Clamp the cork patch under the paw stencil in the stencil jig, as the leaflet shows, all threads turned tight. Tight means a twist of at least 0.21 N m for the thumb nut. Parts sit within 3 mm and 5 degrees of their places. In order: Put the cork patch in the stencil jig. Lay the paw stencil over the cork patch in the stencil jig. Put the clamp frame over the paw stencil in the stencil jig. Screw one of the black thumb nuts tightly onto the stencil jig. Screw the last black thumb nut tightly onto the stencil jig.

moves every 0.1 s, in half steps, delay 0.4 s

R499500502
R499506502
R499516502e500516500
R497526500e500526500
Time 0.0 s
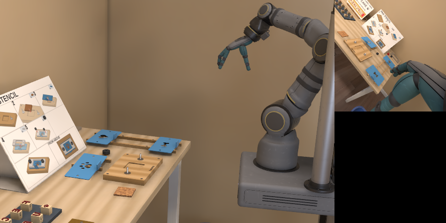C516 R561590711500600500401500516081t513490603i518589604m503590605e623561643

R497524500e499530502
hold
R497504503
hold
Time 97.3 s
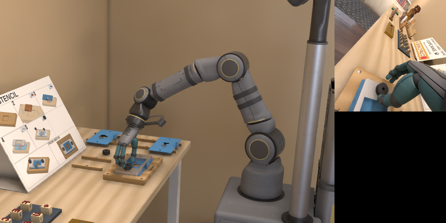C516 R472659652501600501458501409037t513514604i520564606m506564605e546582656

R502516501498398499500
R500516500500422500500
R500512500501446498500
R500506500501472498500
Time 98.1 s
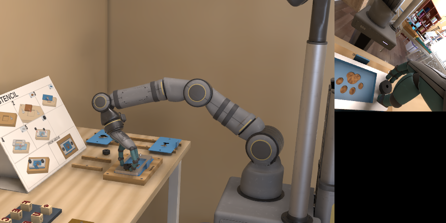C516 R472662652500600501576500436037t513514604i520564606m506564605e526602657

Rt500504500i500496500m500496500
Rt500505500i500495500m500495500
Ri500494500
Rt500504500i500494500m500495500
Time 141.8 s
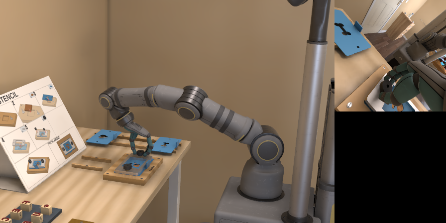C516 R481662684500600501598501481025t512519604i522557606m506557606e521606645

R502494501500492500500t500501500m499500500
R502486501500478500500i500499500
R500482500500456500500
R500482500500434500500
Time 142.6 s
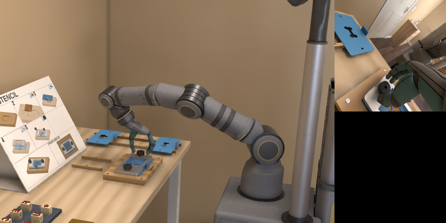C516 R481660684499600500600501505037t513515604i520564605m505564606e523603641

R502500501500368500500
R500500503500368500500
R499500502500370500500
R499500502502370501500
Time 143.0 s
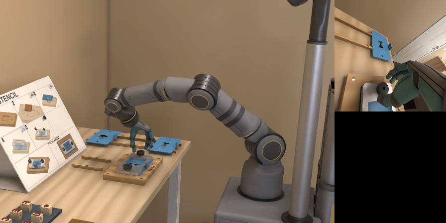C516 R481659684500600500571500570037t513515604i520564605m505564606e533590631

R497500500499370502500
R500500500499368502500
R500500500499382502500
R499498502499406502500
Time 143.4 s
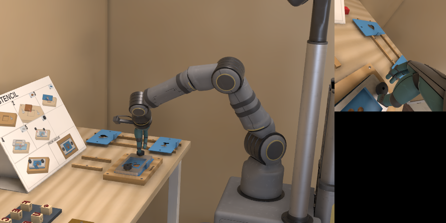C516 R481659684500600500496500600037t513515604i520564605m505564606e550577632

R497498503500426500500
R497498503500434500500
R500500503500434500500e512500532
R500500503500434500500
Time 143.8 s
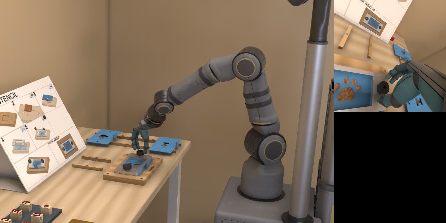C516 R481659684500600499429501570037t513515604i520564605m505564606e564572640

R499498502500432500500
R497498500499428502500e494506537
R497498500499414502500
R499498502499394502500
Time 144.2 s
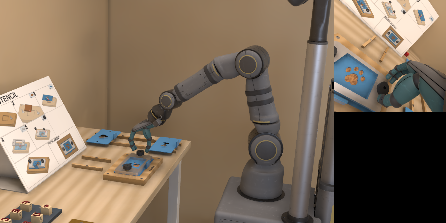C516 R481659684501600499407501537037t513515604i520564605m505564606e566572645

R497500500499378502500
R499500502499370502500
R502500501499368502500
R502500501500368500500
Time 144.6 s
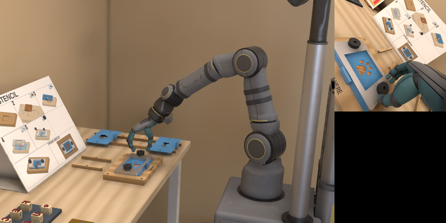C516 R481659684501600500401501485037t513515604i520564605m505564606e563574653

R501502498500368500500
R500502500500370500500
R502502501500370500500
R502502501500370500500
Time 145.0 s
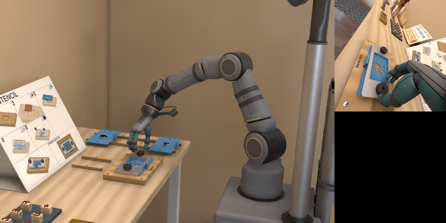C516 R481658684500600500444500417037t513515604i520564605m505564606e553583666

R501506498501378498500
R501512498501388498500
R501516498501410498500
R500514500501432498500
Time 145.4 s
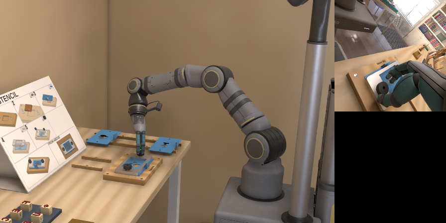C516 R481659684500600500524501403037t513515604i520564605m505564606e540596673

R500510500500458500500
hold
R502500501500494500500
hold
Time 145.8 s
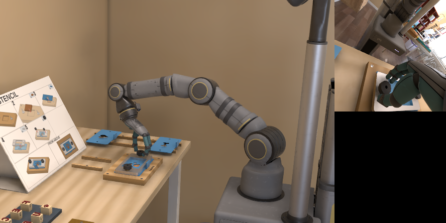C516 R481662684500600501575500434037t513515604i520564605m505564606e531604670

hold
Rm500499500
Rt500505500i500495500m500494500
hold
Ri500495500m500494500
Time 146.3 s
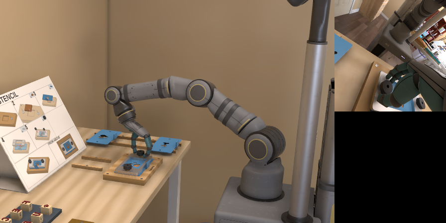C516 R481662684500600501581500441037t513515604i520564605m505564606e531604669

Rt500504500i500495500m500494500
Rt500504500i500495500m500494500
R500500500t500504500i500495500m500494500
Rt500499500i500495500m500499499
Rt500507498i499497499m500495497
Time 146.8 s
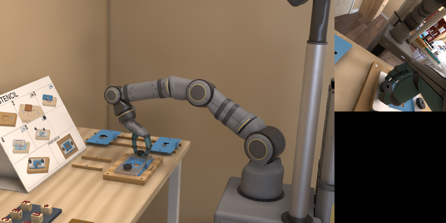C516 R481662684500600501581500441026t513519604i520558605m505557606e531604669

Rt501518495i498493498m500491496
Rt503528490i498489496m500486494
R500498500500514500500t502520494i499491497m500490496
R500498500500534500500
R500500500500566500500m499490496
R500500500500596500500
R499500502500616500500
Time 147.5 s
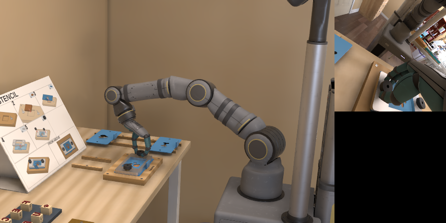C516 R481662684500600501580500441020t513522604i520555605m506554605e531604670

R499498502500626500500t502521493
R499498502499628502500t503523492i498490497m499488495
R500498500499630502500t503526490i497488496m499487494
R500498500500628500500
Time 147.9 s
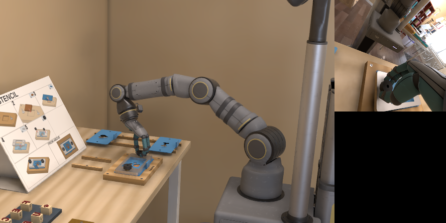C516 R481662684500600501547501412020t513522604i521554605m506554605e537599673

R499498502500628500500t503527490
R499500502500628500500
R499500502500628500500
R500500500500628500500
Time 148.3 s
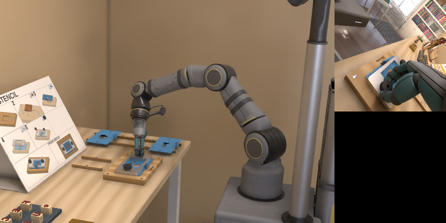C516 R481662684501600500478500402020t513522604i521554605m505554605e547590672

R502500501500628500500
R502500501500612500500
R502500501502588501500
R499500502503568500500
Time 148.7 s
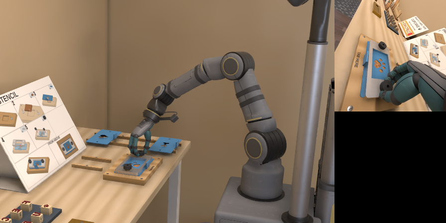C516 R481662684501600499409501458020t513522604i520554605m505554605e560576658

R499500502501560498500
R500500500501558498500
R500500500500558500500t502521492i499489496m500488495e487500463
R500500500500560500500t501518494i499490497m500490496
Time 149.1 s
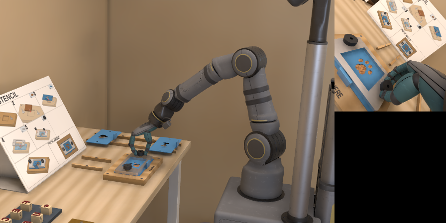C516 R481662684500600499403500523019t513523604i520555605m505554605e565573648

R499500502500562500500t502521492i498489496m500488495
R499500502501566498500t503524491i498487496m500486495
R500500503501586498500t503525490m500485494
R500500503501608498500
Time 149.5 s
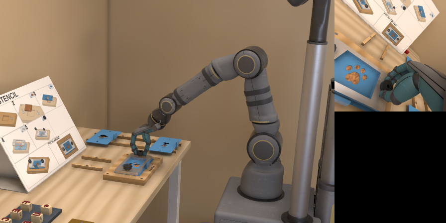C516 R481662684500600499418501557019t513523604i520555605m505555605e563572642

R500498503503624500500
R500498503503630500500
R502500501500630500500
R500500500500630500500t504527490
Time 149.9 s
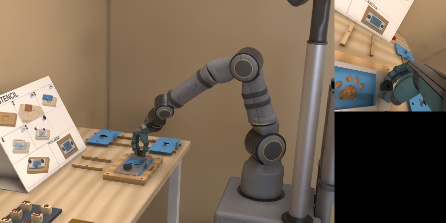C516 R481662684500600498452501588019t512523604i521555605m506555605e556575636

R500500500500628500500
R500500500500628500500
R500500500497628500500
R500500500497626500500
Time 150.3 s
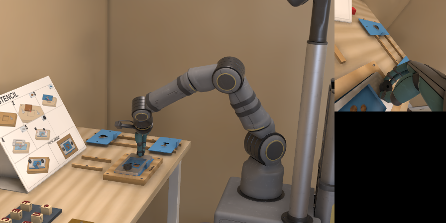C516 R481662684499600500530500595019t512522604i521554605m506554605e540584629

R500500500497612500500
R500500500498594499500
R500500500500570500500
R500500503500550500500
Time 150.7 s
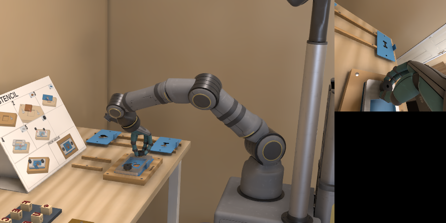C516 R481662684499600501585500553019t512522604i521554605m506554605e528595633

R502498501499528502500
Rt505527489m499487494
hold
hold
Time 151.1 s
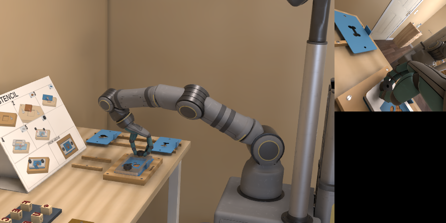C516 R481662684500600501599500489019t513522604i521554605m506554605e521606644

R502498501500500500500
Rt502518494i498492497m499491496
Rt501506499i499497499m500497499
Rt500499500i500501500m500501500
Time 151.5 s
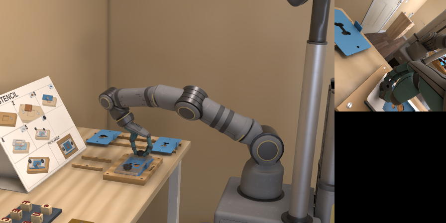C516 R481662684500600501598500481019t514522604i521554605m506554605e521606645

Rt500499500i500501500m500501500
Rt500499500i500502500m500502500
R499500502t500499500i500502500m500502500
Rt500496500i500506500m500507500
Rt500494500i499507500m500508500
Rt499496500i499506500
hold
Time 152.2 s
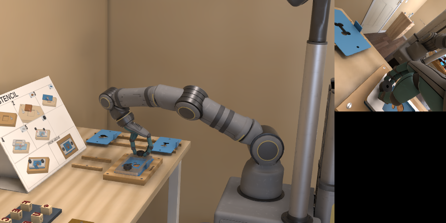C516 R481662684500600501598500481025t514519605i521556605m506556606e521606645

hold
hold
R502498501500498500500
R502490501500484500500
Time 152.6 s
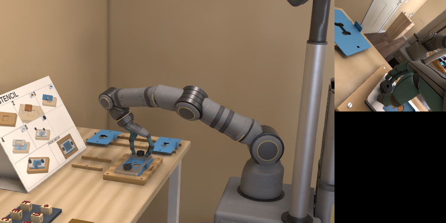C516 R481662684500600501598500481037t513514605i520564605m506564606e521606645

R502484501500468500500
R502480501500444500500
R502484501500424500500
R500488500500400500500
R500494500500382500500
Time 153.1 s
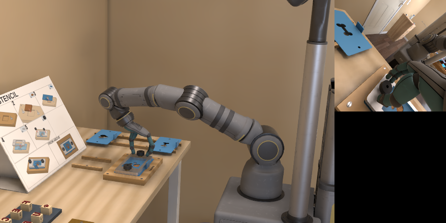C516 R481661684500600501599500489037t513514605i520564605m506564606e522605644

R502496501500372500500
R502498501502370501500
R500500503502370501500
R499500502502370501500
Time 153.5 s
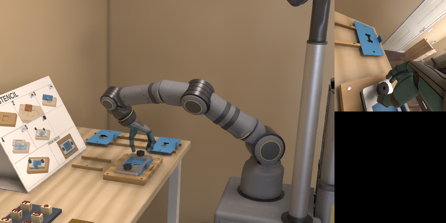C516 R481659684499600500589501545037t513514605i520564605m506564606e528596634

R499500502501370498500
R499500502500370500500
R499500502500370500500
R500500500499374502500
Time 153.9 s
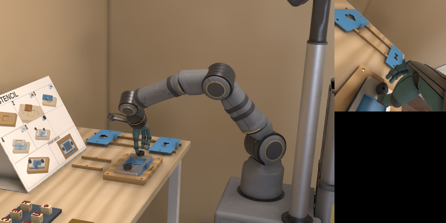C516 R481659684499600500528501596037t513514605i520564605m506564606e544581630

R498500499499392502500
R499498502499416502500
R497498503500432500500
R497498503500436500500e515498532
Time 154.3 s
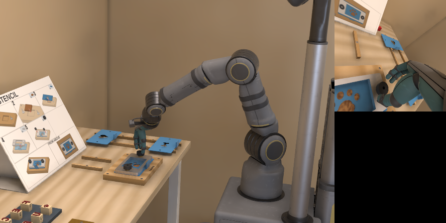C516 R481659684500600499448501586037t513514605i520564605m506564606e560573638

R499500502500434500500
R500498503500432500500
R499498502500430503500e498504536
R497498500499428502500
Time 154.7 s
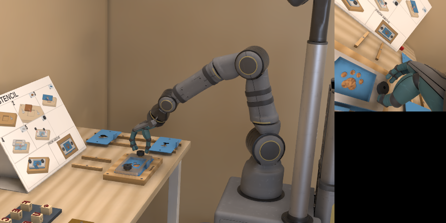C516 R481659684501600499414501552037t513514605i520564605m506564606e565572643

R496498502499410502500
R497500500500388500500
R499500502499374502500
R500500503499368502500
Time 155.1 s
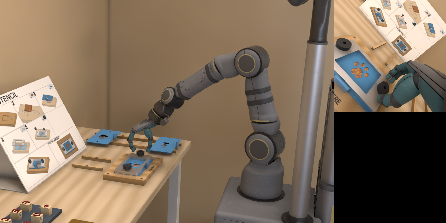C516 R481659684501600500401501512037t513514605i520564605m506564606e565573649

R502500501499368502500
R500500500500370500500
R501500498500370500500
R501502498501370498500
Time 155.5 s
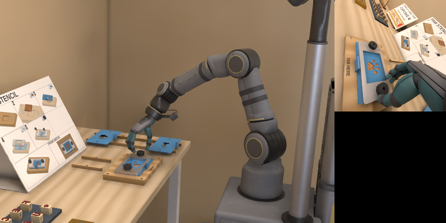C516 R481659684501600500419500441037t513514605i520564605m506564606e558578661

R501502498500370500500
R502504501501372498500
R502510501500382497500
R500516500501396498500
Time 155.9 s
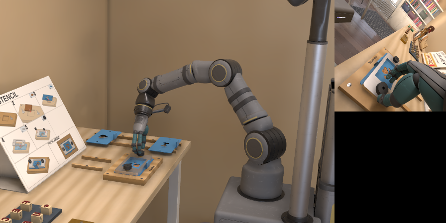C516 R481659684500600501489501401037t513514605i520564605m506564606e545590672

R501516498500420500500
R501512498500442500500
R500506500500468500500
R500502500500486500500
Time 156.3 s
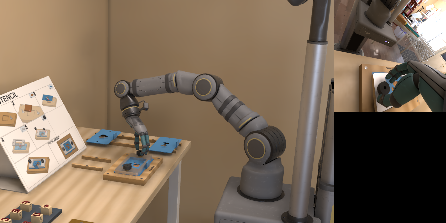C516 R481661684500600501560500420037t513514605i520564605m506564606e534602672

hold
hold
hold
Rt500504500i500497500m500496500
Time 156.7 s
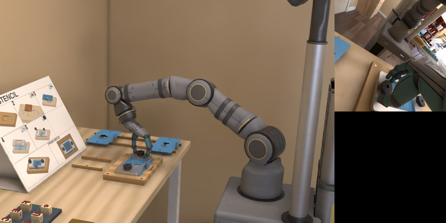C516 R481662684500600501579500439037t513514605i520564605m506564606e531604670

Rt500506500i500495500m500494500
hold
Rt500505500i500495500m500494500
Rt500504500i500495500m500494500
Rt500499500i500495500m500494500
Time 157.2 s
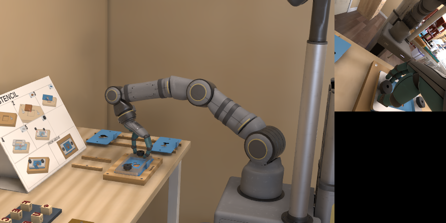C516 R481662684500600501579500439034t513516605i520563605m506563606e531604670

Ri500495500
Rt500503499i499500500m500498499
Rt501514497i499496499m499494497
Rt502525493i498491497m499489495
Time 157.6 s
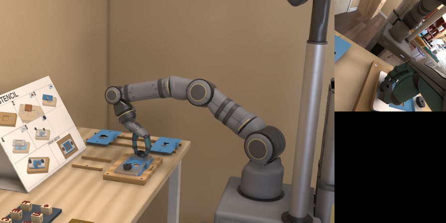C516 R481662684500600501579500439024t513519605i521556605m506555606e531604670

R499500502500502500500t503530489i498487495m499486493
R500498500500512500500t503528489
R500498500500526500500t502521493i499490497m499489495
R500498500500544500500t501520494m499489496
R500498500500558500500
R500498500500576500500
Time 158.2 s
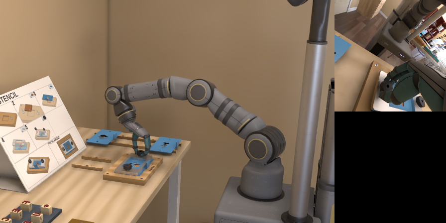C516 R481662684500600501578500437020t513522604i520555605m505554605e531604670

R500500500500592500500
R500500500500604500500
R499498502500610500500
R499498502500614500500
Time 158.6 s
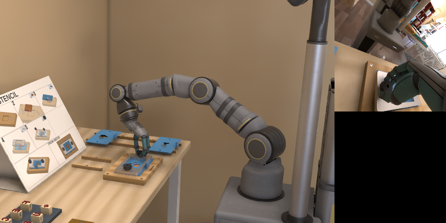C516 R481662684500600501553501415020t512522605i521554605m505554605e535602673

R499498502499614502500
R499498502499614502500
R499500502500614500500
R499500502500614500500
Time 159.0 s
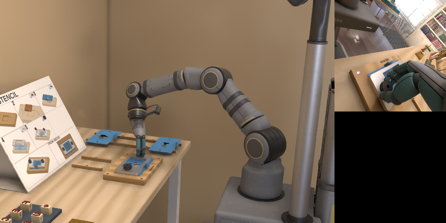C516 R481662684501600501487501401020t512522605i521554605m505554605e545591673

R499500502500614500500t503524492i498490497m500489495
R500498503500612500500t504527490i497489496m500488494
R500498503500612500500t504529489i497487496m500486494
R500500503500604500500
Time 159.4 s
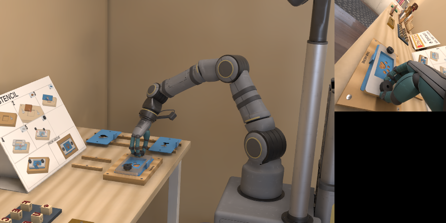C516 R481662684501600500425501434020t512521605i521554605m505554605e556580665

R502500501501596498500t503522493i498490497m500489496
R502500501501580498500t504524492i498488496m500487495
R500500503502568501500t503521493i498489496m500488495
R500500503502560501500t504524492i498488496m500487494
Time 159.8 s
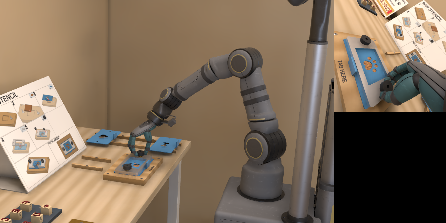C516 R481662684501600499400501499019t512522604i520554605m505554606e563574653

R500500500500560500500t504526490i498486495m499485493
R500500500498562499500t505528489e483502462
R500500503500564500500m499484493
R500498503501568498500t507527489
